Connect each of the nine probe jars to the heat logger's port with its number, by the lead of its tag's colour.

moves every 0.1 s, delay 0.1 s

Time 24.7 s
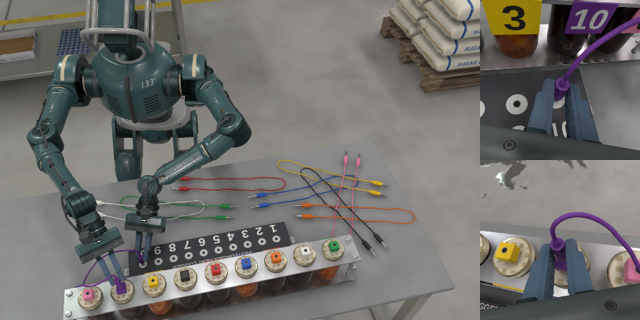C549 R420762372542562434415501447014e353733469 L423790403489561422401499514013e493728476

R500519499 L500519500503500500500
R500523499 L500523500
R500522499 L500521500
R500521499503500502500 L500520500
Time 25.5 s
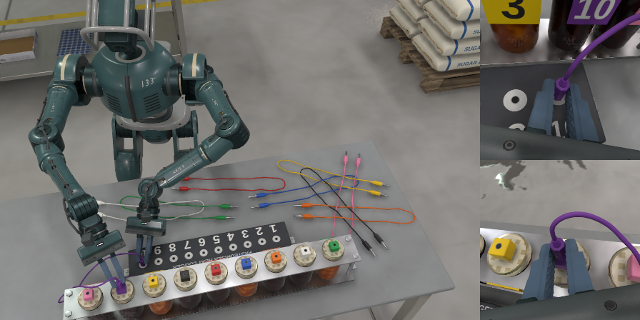C549 R420764372542561433415500447014e354734469 L423793403489560421401500513013e492731475

R500501498502500501500 L500501500502500500500
R499497498500500500500 L500497500501500500500
L500496500
R499496498
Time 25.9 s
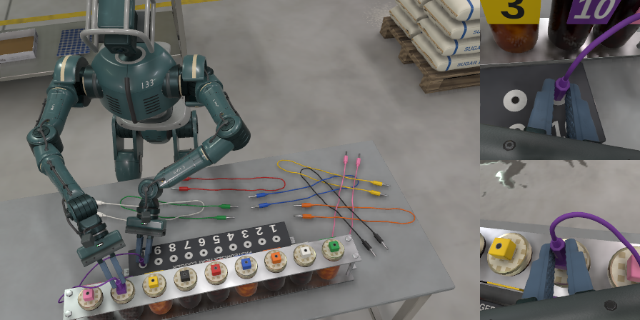C549 R420764372543562434416501446014e353734469 L423793403489561422401499514013e492730475

hold
hold
R499498498499501500522 L500498500499500500522
R499499498 L500499500
R500499498499500501500 L500499500500500499500
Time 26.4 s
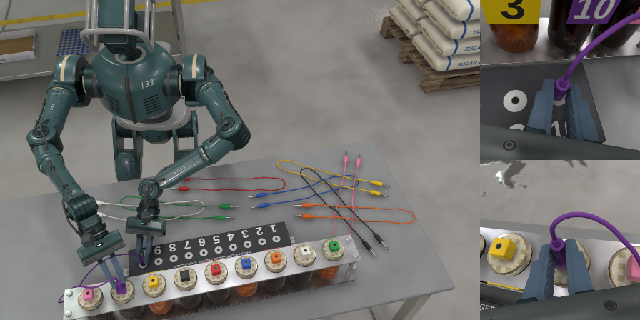C549 R420764371542562434415500447018e353734469 L423793403489561421401499514019e492730475

R501500501 L501500501
R498493504500500500500 L501494504
R495485508 L501487509e506490504
R492477515 L502478516e509483507
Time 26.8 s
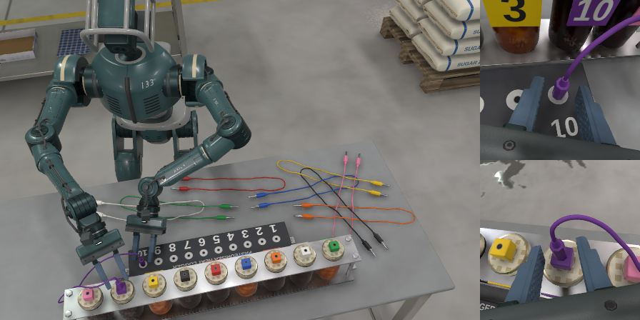C549 R419761373542562433415500447036e350731469 L424790405489561422401500514035e493728476

R490474522501498501500 L505471521501500500500e513480510
R494480529503492502500 L509466520504503500500e520475516
R500490533505486504500 L515464516507506499500e523471521
R506502537507480506500 L525465512512510497500
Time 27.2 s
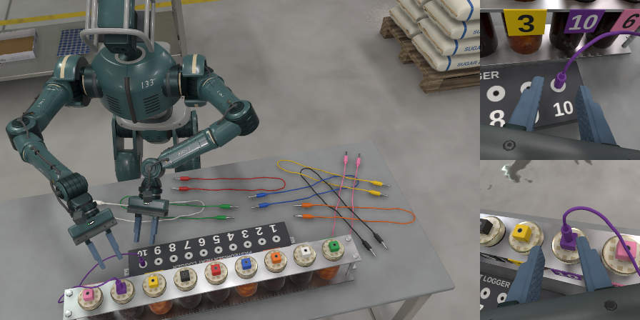C549 R416753385547566441422499438036e338726471 L428775413486565426402500518035e501717483

R509510540509475508500 L533468509516514495500
R508515541509472510500 L536480508517516494500
R505516542508471512500 L536491507517516494500
R501516541506472512500e500501500 L527500506514513495500
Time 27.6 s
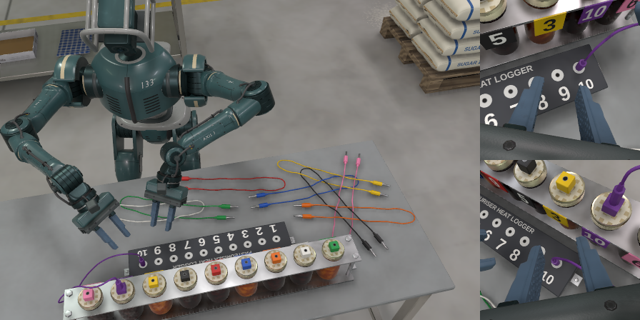C549 R419758403554579470453499412036e336728471 L443766417478583448408501540035e513712494

R497515540505472512500e500499500 L517504504509509496500
R492514537504472513500 L508503502
R489514535503472513500 L503501501501501499500
R487514532501472514500
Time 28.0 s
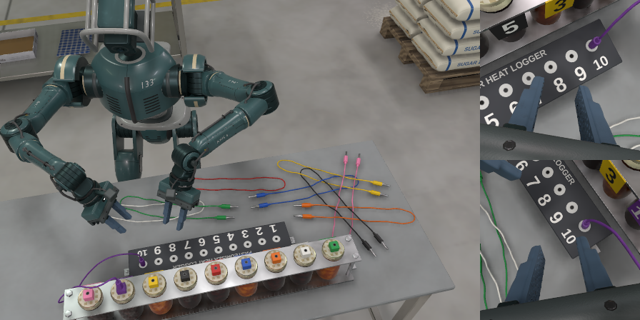C549 R416764420544589497494499400036e336728471 L448767418477587457412500548035e514713494

R484513528500472514500
R483512524498472513500e499497501
R482512520497473513500e499495501
R482511516496473513500e500495501
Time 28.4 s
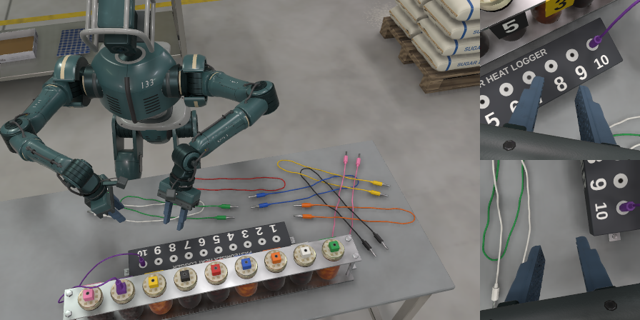C549 R409769430527596508532499405036e335728471 L448767418477588457412500548035e514713494

R483511513494472512500e498496501
R484511509493472511500
R486510505492473510500
R488510503490472509500 L500501500
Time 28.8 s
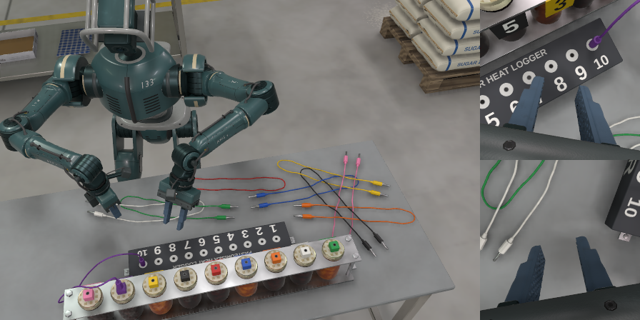C549 R402773435506600505568500427036e334726471 L448767418477587457412500548035e514713494

R491508500489472508500
R494508498489473507500e494497502
R497508497488473506500e494496502
R501507496488472504500e493498502
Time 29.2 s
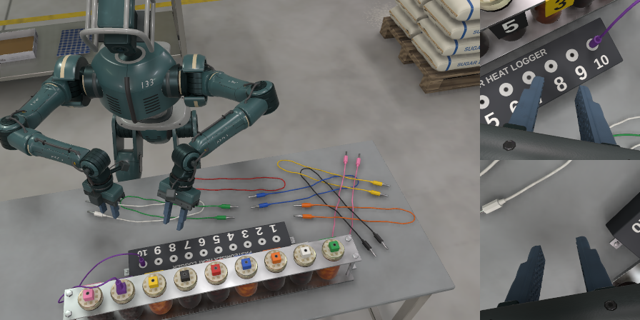C549 R398778435495599486595500467036e331725472 L448767418477587457412500548035e514713494

R505507496488472503500e492501502
R509507496487473502500e492502502
R513507498487473500500e490504502
R516506500487473498500e490505502
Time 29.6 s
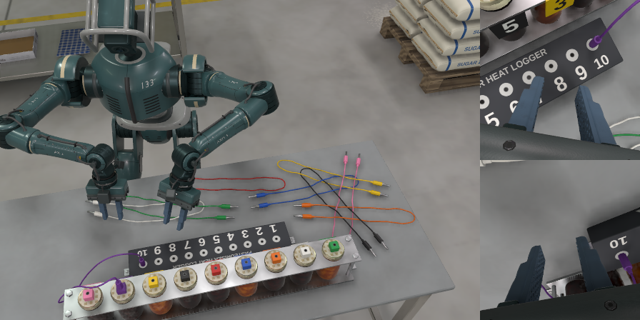C549 R402781433503594466599500510036e327726473 L448767418477587457412500548035e514713494

R519506501488473497500
R522505504488472496500
R524505508488472495500
R525505512489473493500
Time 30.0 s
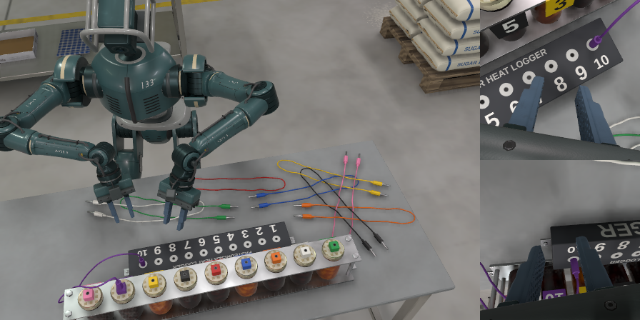C549 R410783434523587456589500546036e324729474 L448767418477587457412500548035e514713494

R526504515490473492500
R526504518491474492500
R524503520492476492500
R518502516495482493500
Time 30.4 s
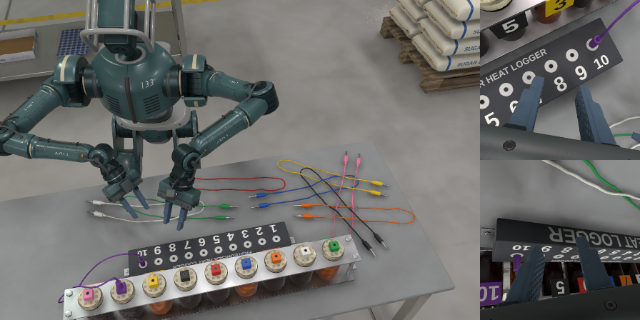C549 R423785443554574460559501581036e319736475 L448767418477587457412500548035e514713494

R511502510497489495500
R506501506499494497500
hold
R500500500500500500500
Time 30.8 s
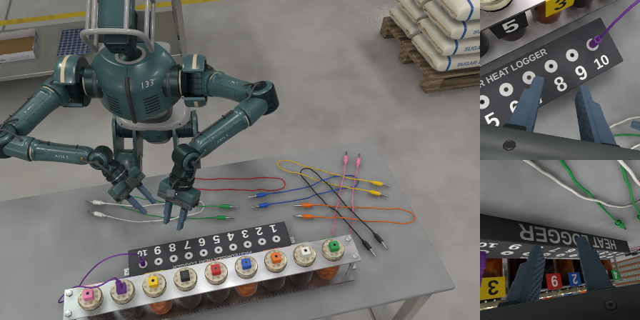C549 R426785446562570464550500587036e318738475 L448767418477587457412500548035e514713494

hold
hold
B500501501
B500503509
B500506523
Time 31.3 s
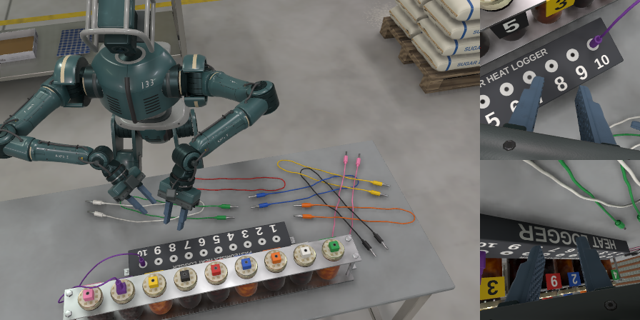C549 R427786446562570465549500587036e319738475 L450767419478588457412500547035e515713495

B501511539
L501500500 B501515553
B501518561
B502519566
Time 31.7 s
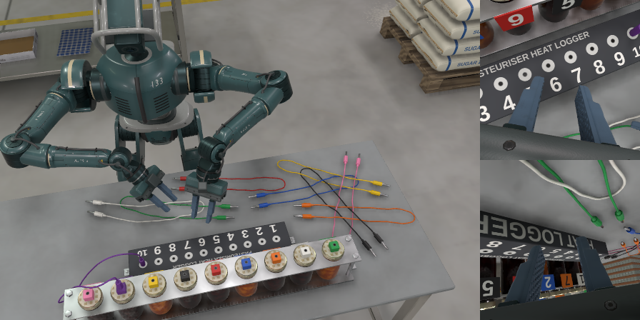C549 R447786449566570473538500593036e332738466 L472767425483588455406500535035e525713507

B502519567
B501518563
B501515553
B501511541
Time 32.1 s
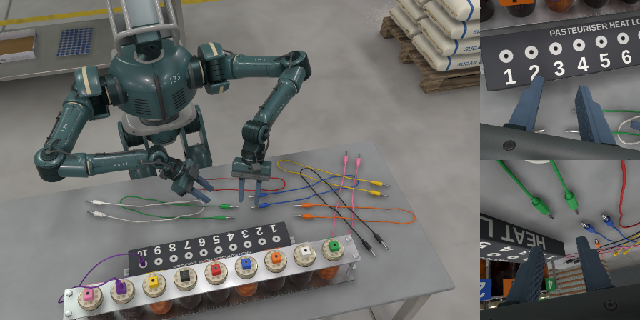C549 R476786459569571486519500598036e361738453 L506767441492587452401500516035e542713531

B501507526
B500503510
hold
hold
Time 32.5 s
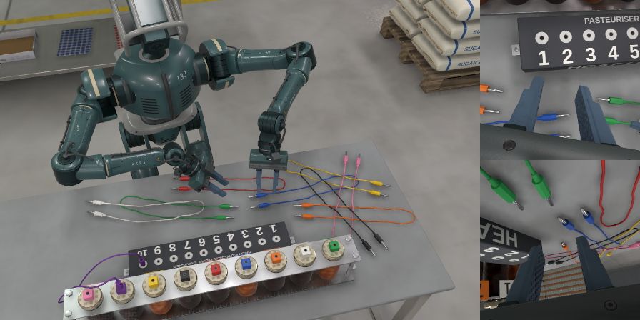C549 R485786464570571491512501599036e374738449 L516767447495587452400500510035e547713543

hold
hold
hold
hold
R501515497500496500500
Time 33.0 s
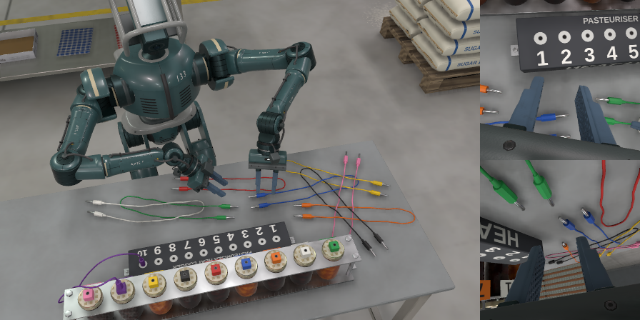C549 R485786464570570491513500599036e374738449 L516767447496587452400500510035e547713543

R501530495500493500500
R500538495501494500500
R500537496500495500500
R500529498
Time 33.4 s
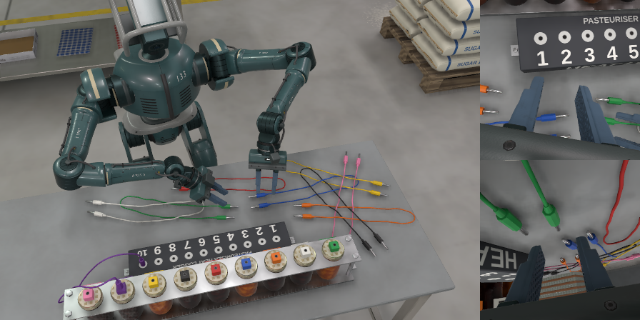C549 R485801462571570498503500600036e374746449 L516767447496587452400500510035e547713543

R500519500500499500500
R500512500
R500508500
R500504500
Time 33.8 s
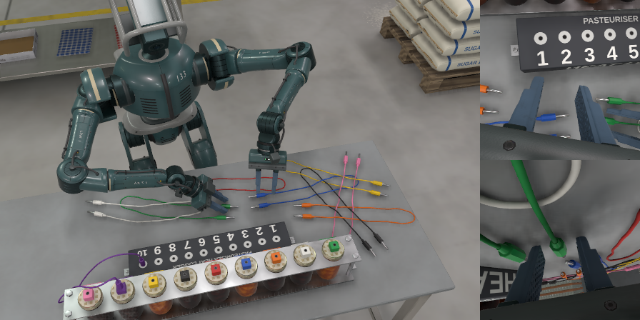C549 R485806462571570498502500600036e374749450 L516767447496587452400500510035e547713543

hold
R500502500500500501500
hold
hold
R500502500500500500464
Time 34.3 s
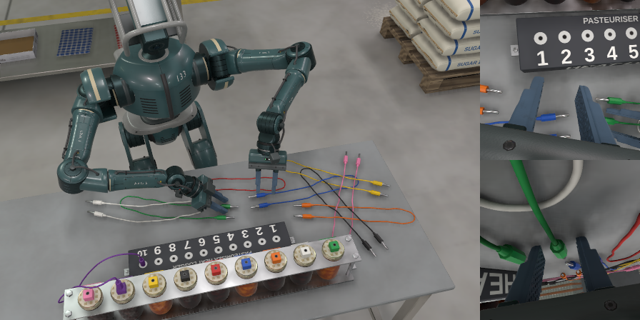C549 R485807462571570499502500600035e374749450 L516767447496587452400500510035e547713543

hold
hold
hold
hold
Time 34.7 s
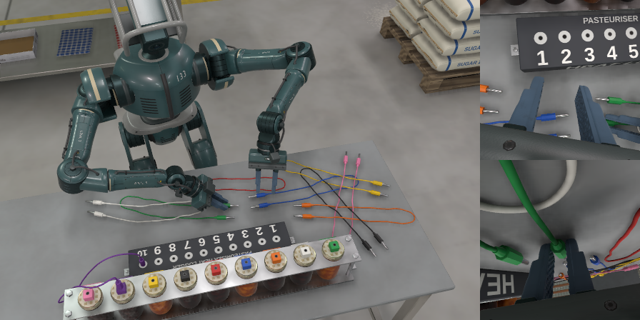C549 R485807462571570499502500600014e374749450 L516767447496587452400500510035e547713543

hold
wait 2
R500495498
R499488498499502501500
R494478497499507502500
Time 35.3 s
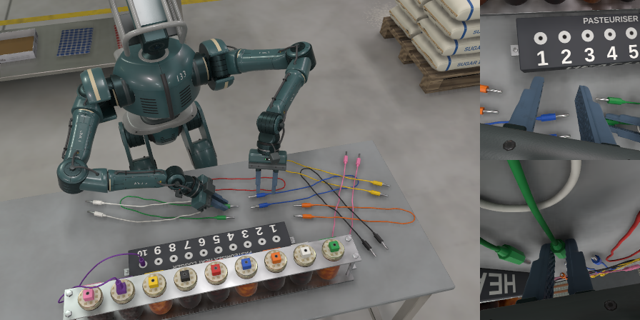C549 R485805462571570498502500600014e374748449 L516767447496587452400500510035e547713543

R488473494500513502500
R480474489501520504500
R474479486501525505500
R471482485502529505500
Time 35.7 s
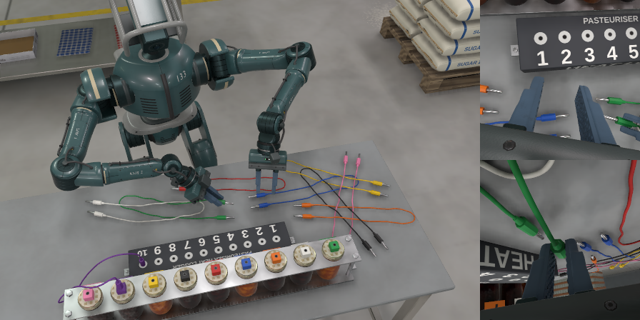C549 R480796459567573485521500598014e371744449 L516767447496587452400500510035e547713543

R469483485503531505500
R469485486503530505500
R468486486503530505500 L499501500
R467487487504531504500 L495502501503504500500
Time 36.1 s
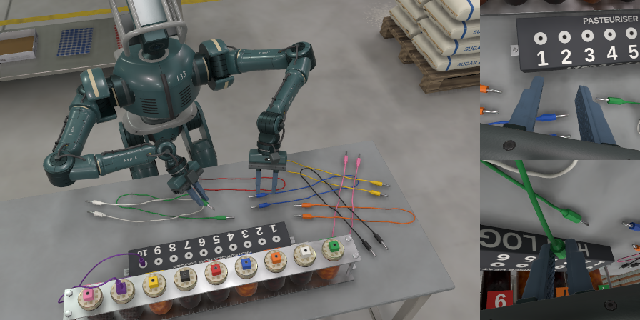C549 R466788452549578461562501579014e368739449 L516767447496587452400500510035e547713543

R467488488505531504500 L490505502507508499500
R467489488505531503500 L483508503511514498500
R468491488505530502500 L477511505515520496500
R468492489506530502500 L475513506517522494500
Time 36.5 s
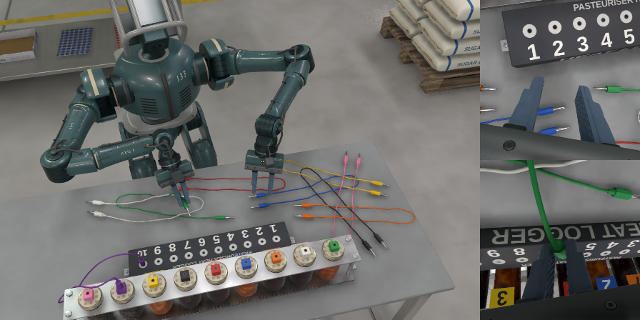C549 R450782446520584449593500537014e367735449 L510770448491593465403500526035e544714535

R467492490506531501500 L474513505517524493500
R468493490506530500500e493492501 L474512505516524491500e473497467
R468494491506530500500e489483503 L474513506516524489500
R468495491506530499500e488476505 L476511505515524487500
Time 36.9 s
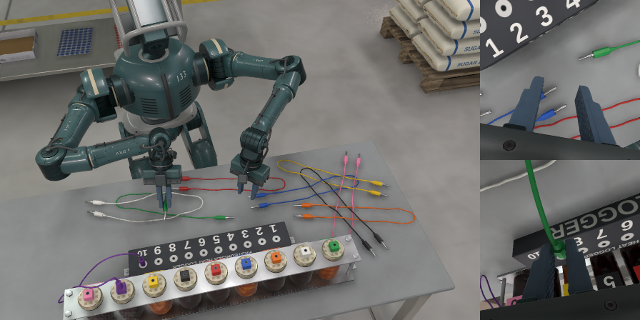C549 R437779442498588452600500496014e365733450 L500775451493599490417500556035e536713524

R470495492506530498500e486482505 L477512505513524487500
R470496492505531498500e485484506 L477512504512524485500
R470497492505531497500e483490506 L477511503511524484500
R470498492505530496500e481499505 L478509502509524483500
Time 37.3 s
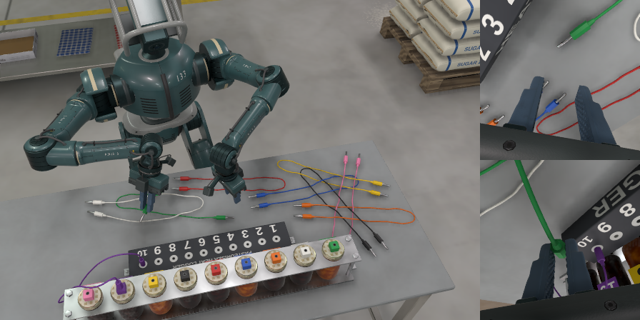C549 R422776438479592467584500446014e357723453 L488781453518598511447500585035e516713508

R470500492504530496500e480498506 L478510501507524483500
R471501492503530496500e480496507 L478510500505524482500
R472501492503530495500e478499508 L479510499504523482500
R473502492503529495500e477504508 L482512499502519485500
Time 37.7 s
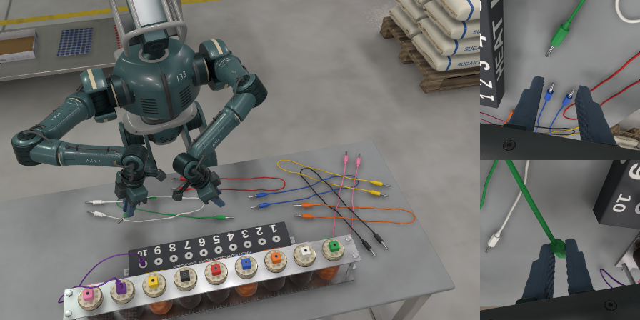C549 R409776434474595485550500414014e347723456 L478785453548587509482500598035e498714501

R473503491502530495500e478506508 L486515499501515488500
R473504491501530494500 L491514499500509493500
R472506491500530494500 L496512499500504497500
R473506491500530494500 L499507500
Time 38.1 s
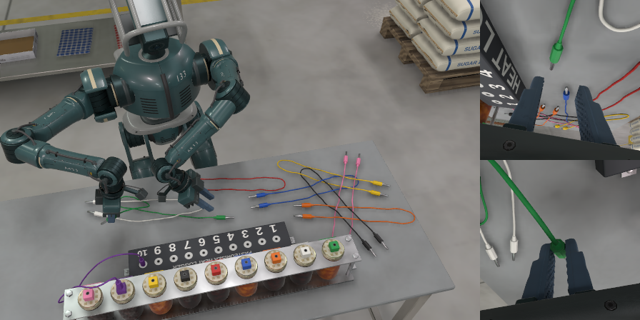C549 R398777430478597497512500401014e340725459 L473790453561579500500500600035e491716498

R474507491499530494500
R473508490498530495500
R473509489497530495500
R474510489497530495500
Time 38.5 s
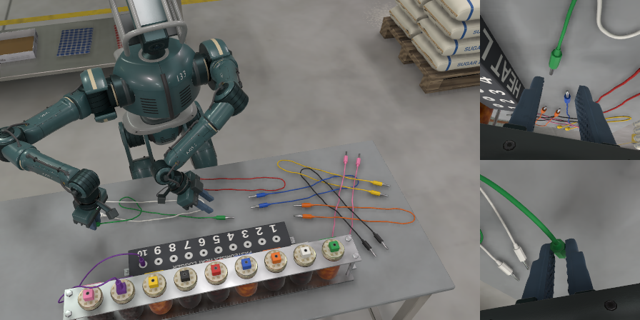C549 R386781426487599504466499406014e329729464 L473792453562579499502500600035e491717498

R473511489497530495500e480506516
R474511489496528495500e482505516
R476510489495527496500e484507515
R482508492496521498500
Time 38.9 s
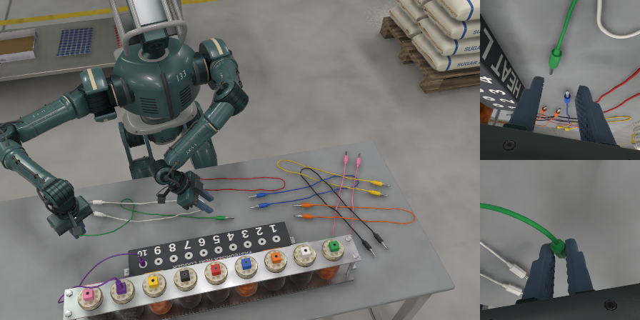C549 R373786421497600502424499435014e319733473 L473792453562579499501500600035e491717498

R488505495498513499500
R495503498499506499500
R499501499
hold
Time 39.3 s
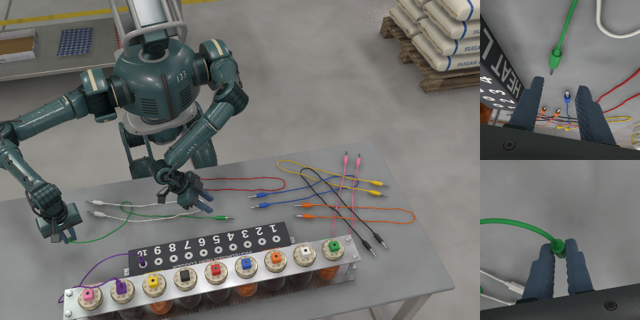C549 R369788419499600499414499449014e317735474 L473792453562579499501500600035e491717498

hold
hold
L509510497500501500500
L518519494500502500500
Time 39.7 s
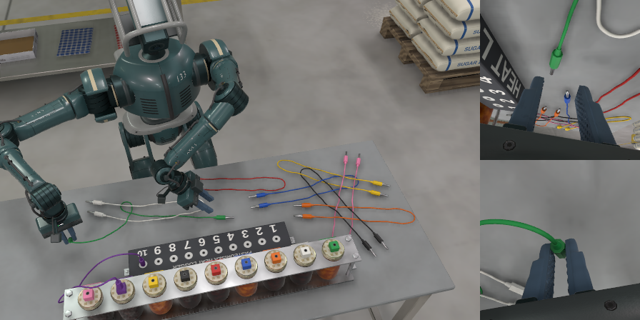C549 R369788419499600499414499449014e317734474 L473792453562579499501500600035e491717498

L518524494500502500500
L514524495
L508521497500501500500e506517497
L502516499e506516498
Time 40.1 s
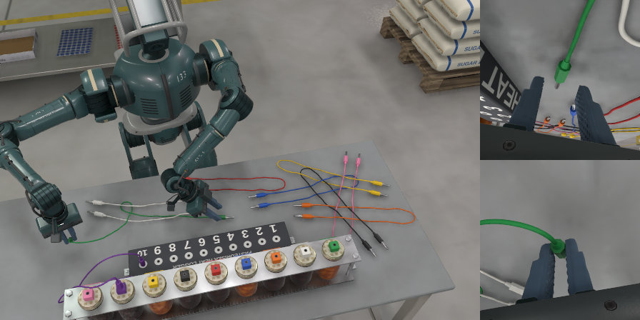C549 R369788419499600499414499449014e317734474 L481803450562579498504500600035e495725497

L500512501
L500508500
L500505500
hold
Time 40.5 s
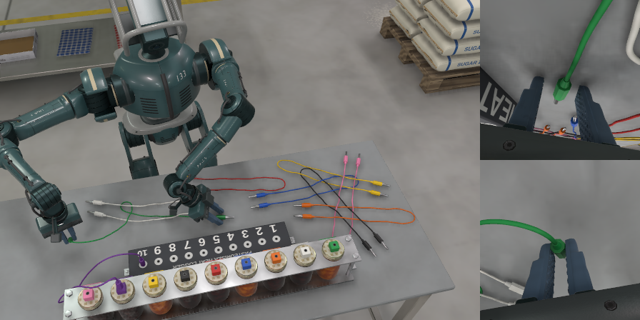C549 R369788419499600499414499449014e317734474 L481806450562578498504500600036e495728496

hold
L500505500500500501464
hold
hold
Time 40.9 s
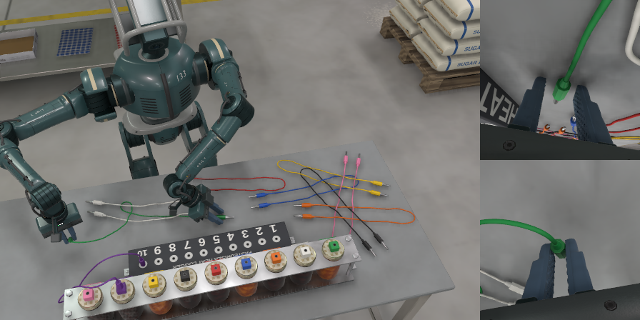C549 R369788419499600499414499449014e317734474 L481806450562578498504499600023e495728496

hold
hold
hold
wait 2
R507498500500500499500 L501498499499500501500
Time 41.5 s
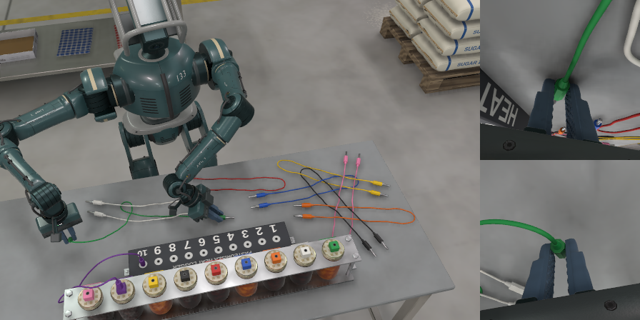C549 R369788419499600499414499449014e317734474 L480806450562578498504499600013e495728496

R515496500499500498500 L502490499499499502500
R525492501496500497500 L503478502499495504500
R532490502494500496500 L503470506500490507500
R538489502494500496500 L505469507499485511500
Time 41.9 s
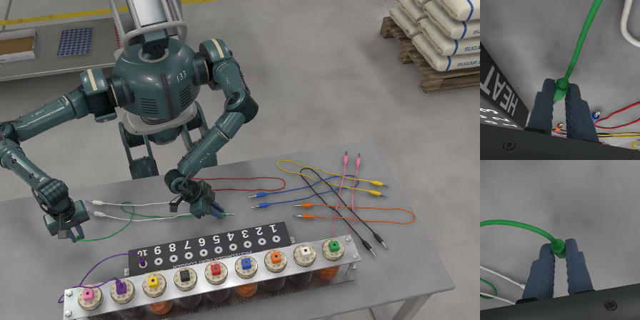C549 R379785419504600494414500449014e320733472 L482798451557582501496501600013e500723498

R541489502494500496500 L506472507498480514500e524485512
R541490502493500496500 L506475505497477516500e525488513
R541490502492499495500 L505475501496476517500e525491513
R542491502493499495500 L505476496494476516500
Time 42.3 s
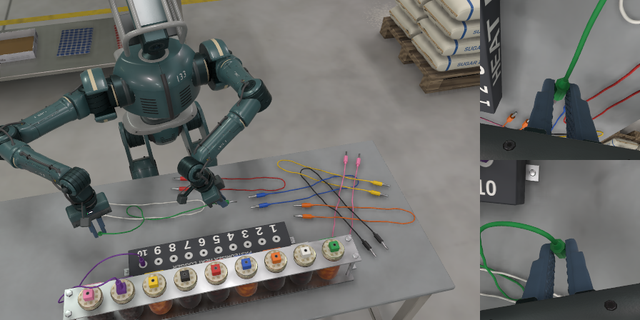C549 R397780420510598483414500448014e326731466 L484786453533594512463501593013e511717504

R542492502493500496500 L505477492492477516500
R542493502493500496500 L507477488490476515500
R542493502493500495500 L509478485489476514500
R542495502493500495500e525493487 L511479481489477513500
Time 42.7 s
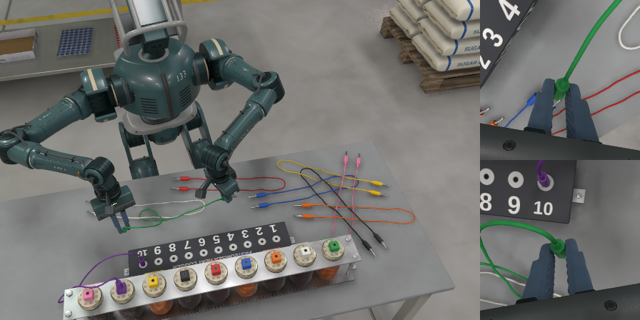C549 R416777421516595473414500448014e336729460 L487775448507600505432500573013e521716510

R543496503493499495500 L514479477487476512500
R542496502493499496500 L517480474486476510500e514495514
R542496502493500496500 L521481473485477508500e512495512
R543497502493500495500 L526481471484476507500e512497512
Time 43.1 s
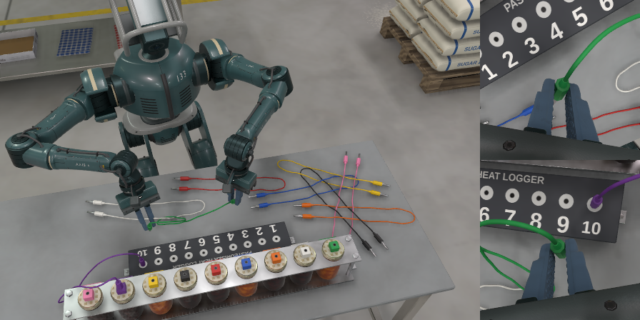C549 R435775422522590463415500448014e348727455 L494766437492598484410500544013e527714516

R543498503493500495500 L530482470483476506500e511498510
R542499503493500495500 L535482470483476504500e510498510
R542501502492499495500 L539483471483476503500e509498509
R542502502492499496500 L543485473482477501500e508498509
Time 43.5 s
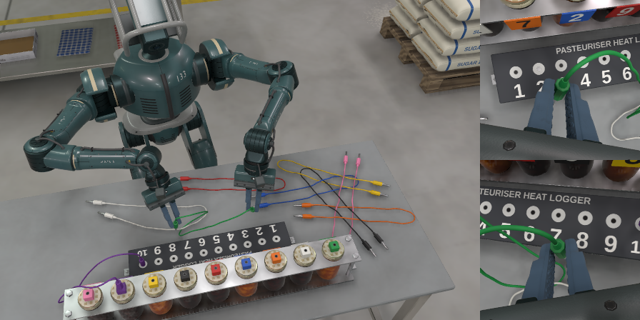C549 R452775424528585455415500448014e359726452 L507759426495592460401500512013e531714519

R543502503493500496500 L547486474482476499500e506497508
R542502503493500495500 L551486477482476498500e504497506
R541503502493500495500 L553486480483476496500
R538506501494500496500 L554489485484477495500
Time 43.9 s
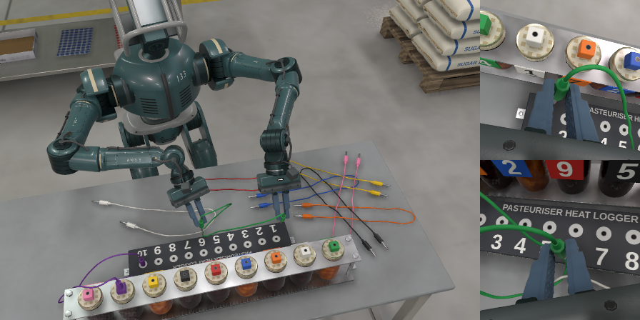C549 R471776425534577446415500448014e375727450 L529753414515578439403499475014e533713522

R535507499494499497500 L553492488485479494500
R527510495496499497500e522507502 L547500490489484495500
R517511492498500498500e515505502 L536506491494489496500
R509510492 L523508494497494497500
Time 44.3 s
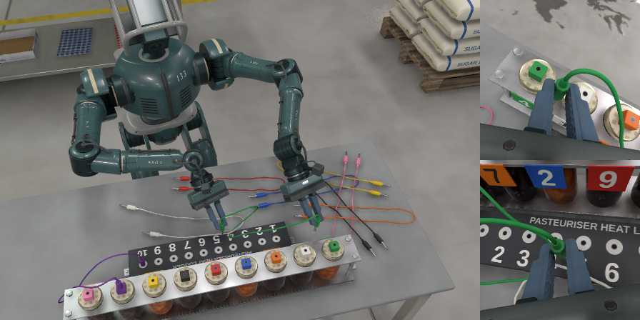C549 R485779423537571441415500447014e388730451 L551751409539563433414499449014e534714522

R504508494 L512508496
L506504498
hold
R500500500
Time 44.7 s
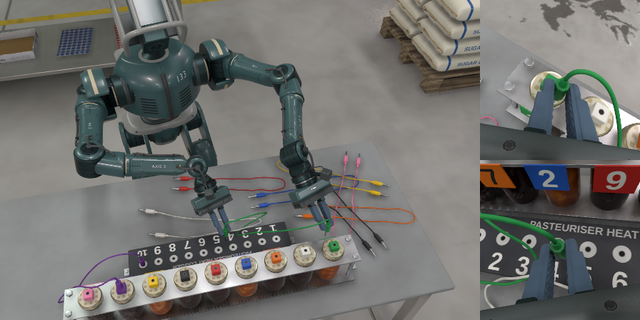C549 R486782421537571441415500447014e391732451 L556754407542561433415499447013e533717519

hold
hold
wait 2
R506501496 L506500495
R512503492 L513500489
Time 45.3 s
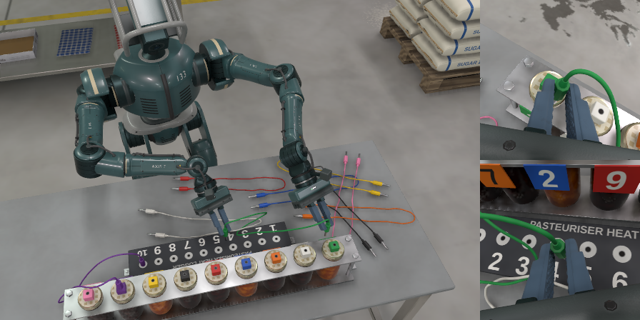C549 R487782421537571440415500447014e392733451 L557754407542561433415500447013e532718519

R512505492 L514500488
R509505495 L510501491
R505504497 L505501495
R502505498 L502504498
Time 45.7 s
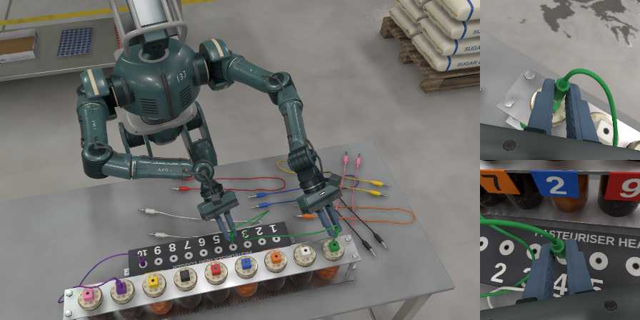C549 R492785418537571441415500447014e396735452 L561754402542561433415499447013e529722514

R501506498 L501505498
R501507498 L501507498
R500509499 L500509499
R500510500 L500510500
